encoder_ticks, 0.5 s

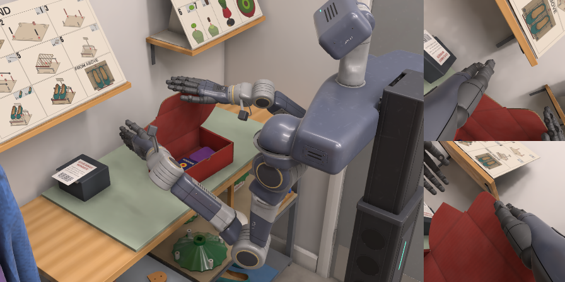R joints 30 36 -58 117 10 -53 13, 545 -24 231, 68 21 -70, 58 44 69, 30, tips 55 104 74, 26 145 95, 4 153 102, -18 144 98, -39 121 88. L joints 3 17 19 113 58 -71 55, 526 150 253, 34 -94 2, -92 -33 20, 30, tips 56 -104 74, 26 -143 97, 4 -153 102, -17 -145 97, -39 -121 88. Torso joints 545. Base. Camera -407 1090 1033, 52 -67 -53, -79 -61 0
2391,2457,1392,3376,2156,1440,2198,30,55,104,74,26,145,95,4,153,102,-18,144,98,-39,121,88,2086,2241,2259,3338,2702,1241,2677,30,56,-104,74,26,-143,97,4,-153,102,-17,-145,97,-39,-121,88,545,0,0,2048

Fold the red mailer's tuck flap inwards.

2597,2180,1206,3364,2035,1739,1988,29,56,104,74,28,144,94,4,153,102,-18,144,98,-40,123,84,2086,2243,2259,3337,2701,1241,2678,29,56,-104,75,27,-144,96,4,-153,101,-17,-144,98,-40,-123,85,544,0,0,2048
